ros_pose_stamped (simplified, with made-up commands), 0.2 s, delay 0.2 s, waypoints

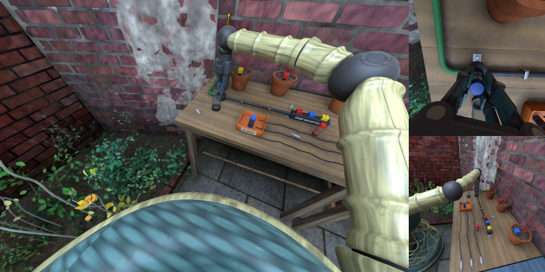R 819 226 78, 0 0 -100, -29 -96 0, 23. Camera 122 31 479, 60 26 -76, 40 -92 0
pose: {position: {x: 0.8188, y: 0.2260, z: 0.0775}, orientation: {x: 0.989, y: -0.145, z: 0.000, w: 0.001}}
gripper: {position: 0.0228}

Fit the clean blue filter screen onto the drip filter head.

pose: {position: {x: 0.8193, y: 0.2257, z: 0.0772}, orientation: {x: 0.989, y: -0.147, z: 0.000, w: 0.001}}
gripper: {position: 0.0439}
